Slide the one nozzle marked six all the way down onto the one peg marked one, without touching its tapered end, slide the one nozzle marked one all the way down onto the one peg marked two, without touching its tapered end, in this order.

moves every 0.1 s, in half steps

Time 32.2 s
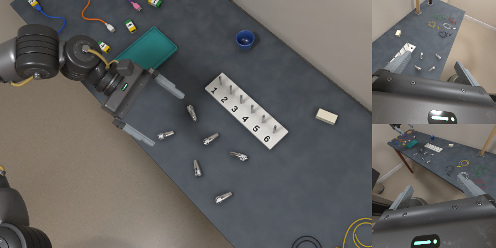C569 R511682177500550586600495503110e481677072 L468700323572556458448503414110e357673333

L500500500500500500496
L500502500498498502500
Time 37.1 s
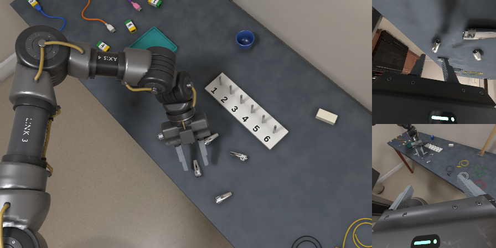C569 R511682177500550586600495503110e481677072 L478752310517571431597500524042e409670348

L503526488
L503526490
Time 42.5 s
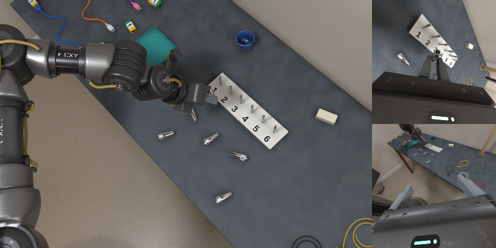C569 R511682177500550586600495503110e481677072 L490739352555582518581454463015e392666347

L510500543536504502500
L510502539537502506500
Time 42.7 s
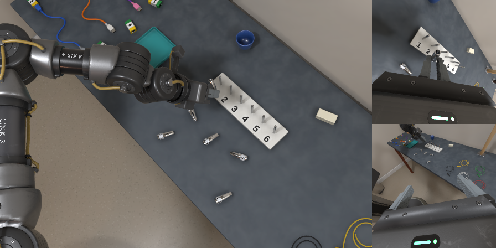C569 R511682177500550586600495503110e481677072 L491739356554579528581461456015e394666347

L510502537537502508500
L507502531535502510500
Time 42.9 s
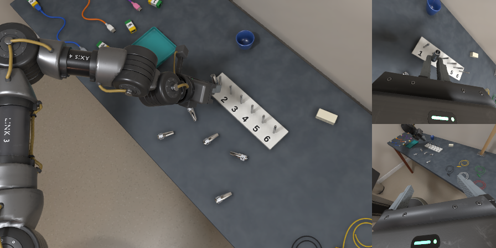C569 R511682177500550586600495503110e481677072 L492739360551577538582470451015e397666347

L507502529535500512500
L507504527536500514500
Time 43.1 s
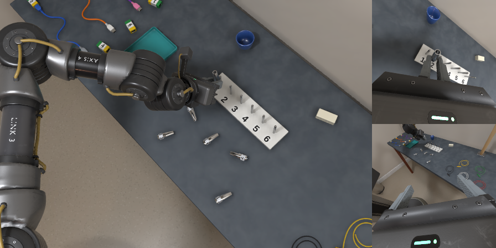C569 R511682177500550586600495503110e481677072 L493740363547573549583482447015e401667348

L507506525532498517500
L507508525526498515500
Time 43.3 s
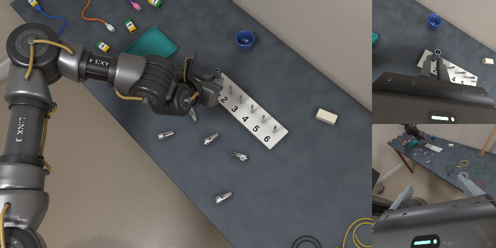C569 R511682177500550586600495503110e481677072 L494740366543570557584493446015e407668348

L507510525519498512500
L504510518511498507500
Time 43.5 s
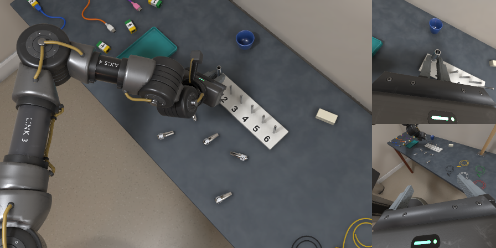C569 R511682177500550586600495503110e481677072 L494742369540568561584499446015e411669348

L501508508
hold
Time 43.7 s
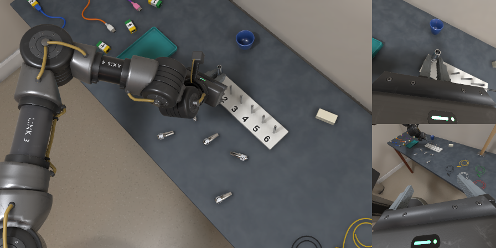C569 R511682177500550586600495503110e481677072 L494742370539568562584500446015e412670348

hold
hold
L500502500
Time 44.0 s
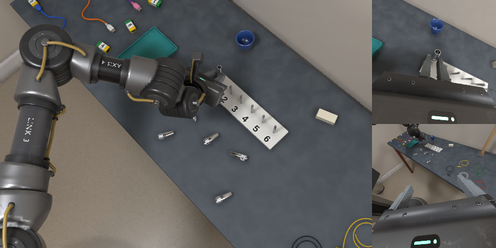C569 R511682177500550586600495503110e481677072 L494742370539568562584500446015e412670348

L500506500500500502500
L500506500
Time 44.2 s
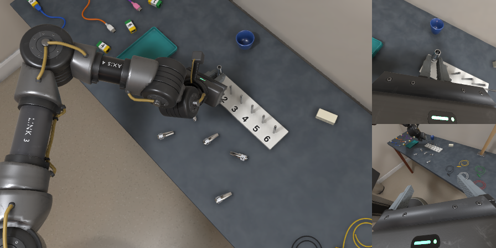C569 R511682177500550586600495503110e481677072 L494743370539568562584501446015e413670348

L500506498
L500508498
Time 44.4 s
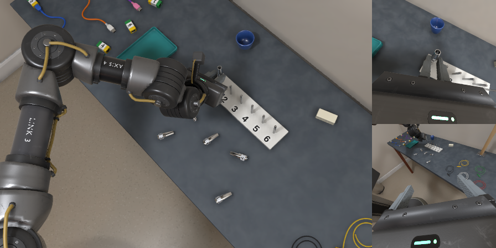C569 R511682177500550586600495503110e481677072 L494744370539568562584501446015e413670348

L500508500
L500510500
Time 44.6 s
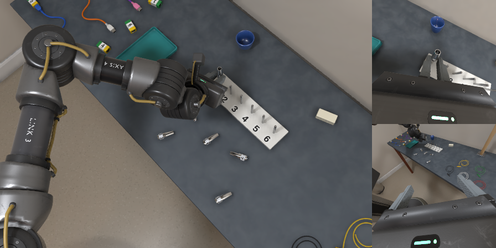C569 R511682177500550586600495503110e481677072 L494745370539568562584501446015e413670348

L500514498
L500518500
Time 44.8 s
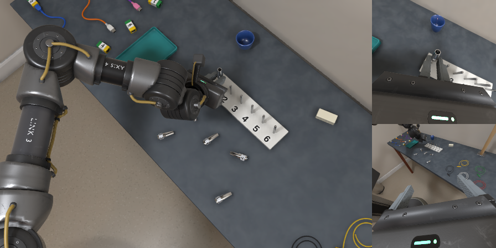C569 R511682177500550586600495503110e481677072 L494746369539568562584501446015e413671348

L498522500
L500526500
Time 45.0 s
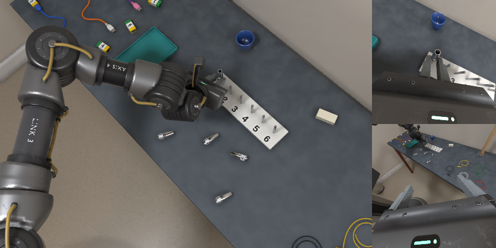C569 R511682177500550586600495503110e481677072 L494749370539568562584501446015e414671348

L500526500
L498524500
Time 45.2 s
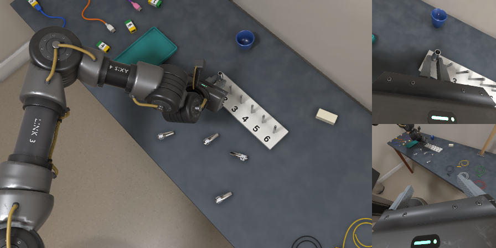C569 R511682177500550586600495503110e481677072 L494752370539568562584501446015e415672348

L500520498
L500516498
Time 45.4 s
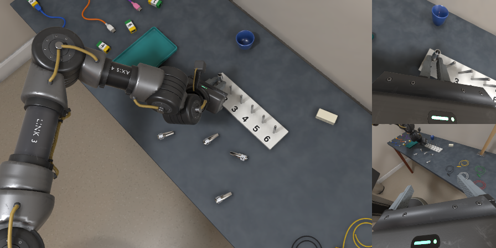C569 R511682177500550586600495503110e481677072 L494754370539568562584501446015e416672348

L500514500
L500510500
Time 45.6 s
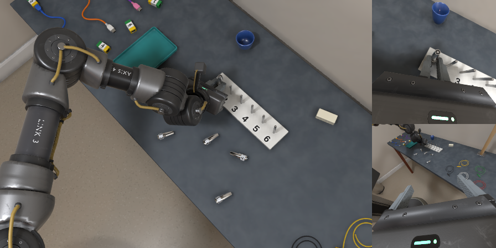C569 R511682177500550586600495503110e481677072 L494756370539568562584501446015e416673347

hold
hold
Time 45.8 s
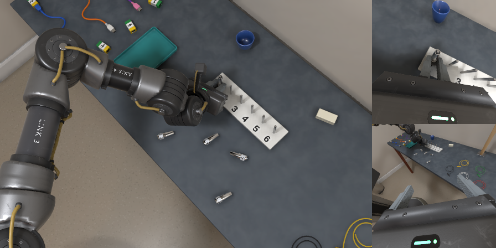C569 R511682177500550586600495503110e481677072 L494756370539568562584501446015e416673347

hold
L500500500
L500500500500500500512
hold
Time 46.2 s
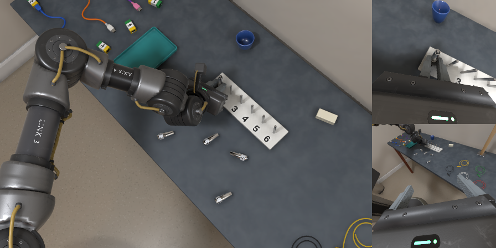C569 R511682177500550586600495503110e481677072 L494757370539568562584501446015e416673347

hold
hold
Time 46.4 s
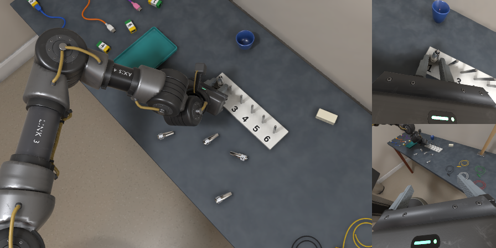C569 R511682177500550586600495503110e481677072 L494756370539568562584501446027e416673347

hold
L498494496
L493484489
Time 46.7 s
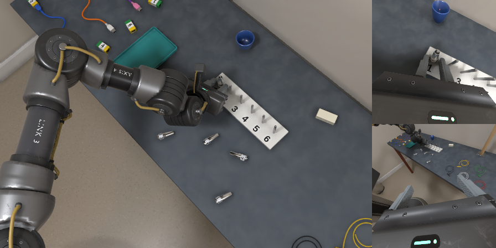C569 R511682177500550586600495503110e481677072 L494756369539568562584501446027e416673347

L488468479
L485458469498502498500
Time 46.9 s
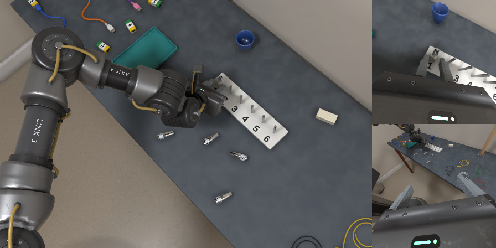C569 R511682177500550586600495503110e481677072 L493753367539568562584501446027e415672348

L485452455493506495500
L487452447485510491500
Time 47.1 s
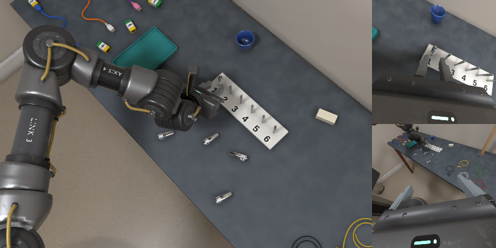C569 R511682177500550586600495503110e481677072 L491748362541569559583498444027e411670348

L493464454477514488500e436484503
L497478466473518489500
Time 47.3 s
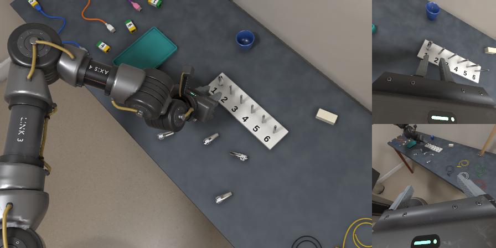C569 R511682177500550586600495503110e481677072 L490743357547572552580490441027e405668348

L499484470471520489500
L499486470467520491515
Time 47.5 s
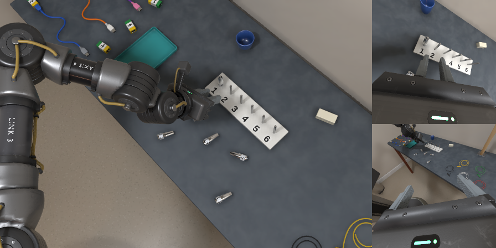C569 R511682177500550586600495503110e481677072 L490742354553575540575480437027e398666347

L501486468467520495500
L502486466466520499500
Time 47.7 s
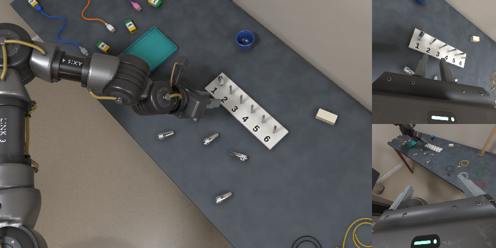C569 R511682177500550586600495503110e481677072 L490740350557578527570471435038e393665347

L502486464466520501500
L502488462466518505500
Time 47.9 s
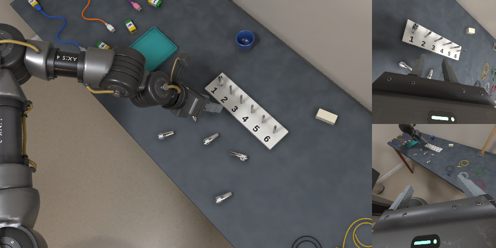C569 R511682177500550586600495503110e481677072 L490739346558581512565463434042e391665346

L501490456469518509500
L503488451469520511500
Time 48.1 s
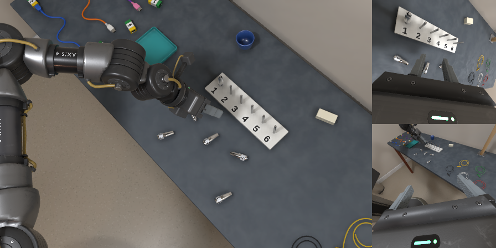C569 R511682177500550586600495503110e481677072 L490738342556583499562457434042e392665347

L505490449471520515500
L506492445474520519500
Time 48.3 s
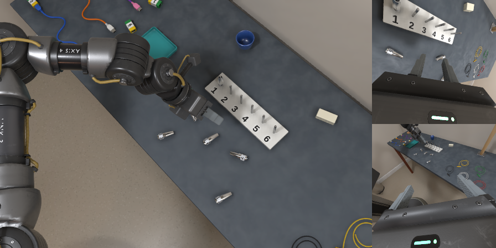C569 R511682177500550586600495503110e481677072 L491736336551585485559453435042e395665347

L506494443474520521500
L506494441476518523500
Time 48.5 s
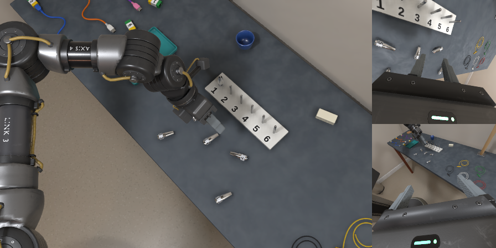C569 R511682177500550586600495503110e481677072 L491736330542587473558451435042e401666348

L506496437478518524500
L507500435481520526500
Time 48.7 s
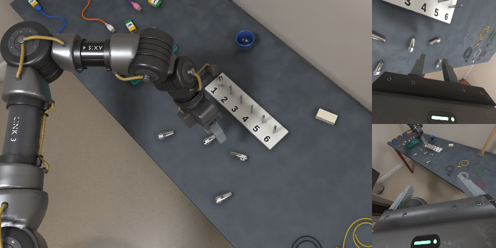C569 R511682177500550586600495503110e481677072 L492735323532587463558451435042e408667348

L508504437483520528500
L508506439487520529500
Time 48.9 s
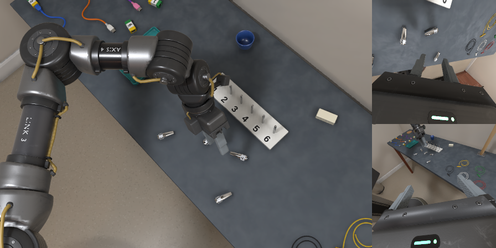C569 R511682177500550586600495503110e481677072 L493736316520587455558453434042e417669347

L508508439489520531500
L506512441491520531500e600510478
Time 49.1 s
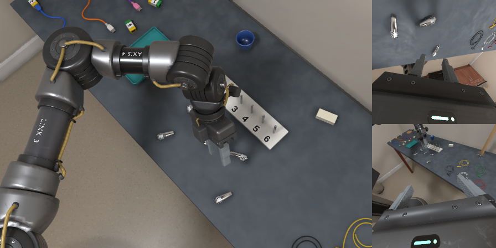C569 R511682177500550586600495503110e481677072 L493736309506587451559457432042e428672346

Re502500500 L505512449495518529500e592488472
L504512459499516526500e584472473
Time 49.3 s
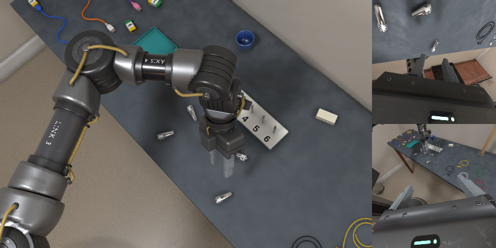C569 R511682177500550586600495503110e481677072 L494738304493585448558461428042e438671343

L502514462501516528500e587468465
L500518464503518530500e595470450
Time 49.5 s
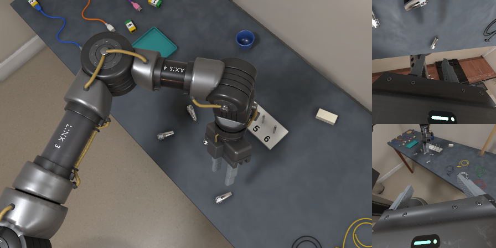C569 R511682177500550586600495503110e481677072 L494739299481584449557467425042e447667339

L501522468505520532500e603470441
L499526470509520531500e603472429
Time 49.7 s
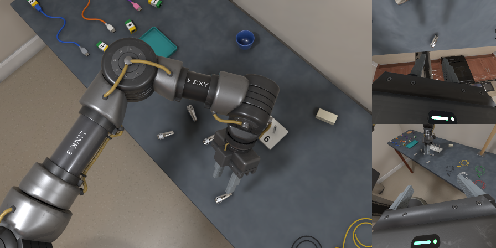C569 R511682177500550586600495503110e481677072 L495742296468582453555476420042e459664333

L498526476513518529500e593480428
L496526482517518526500e588488421
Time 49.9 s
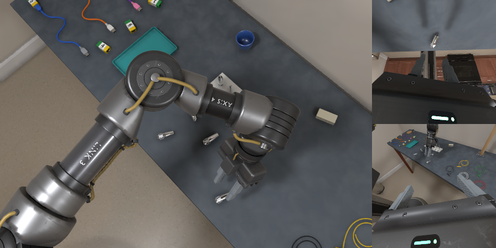C569 R511682177500550586600495503110e481677072 L494745293456580459552485416042e469662325

L497524490516516520500e573494426
L497520494512512515500e551498445
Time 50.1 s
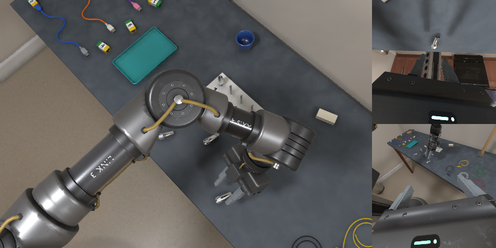C569 R511682177500550586600495503110e481677072 L494747292447578467547495412042e477661316

L496512498509506509500
L498504500
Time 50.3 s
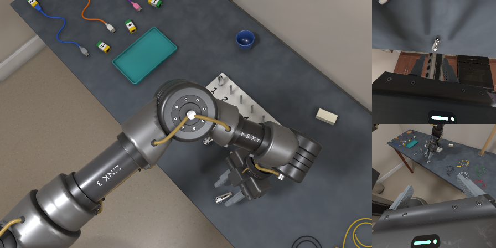C569 R511682177500550586600495503110e481677072 L494749291443577471545500411042e481661312

hold
hold
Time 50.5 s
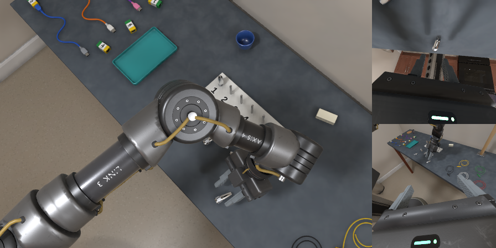C569 R511682177500550586600495503110e481677072 L494749291443577471545500411042e481661312

hold
L498506498
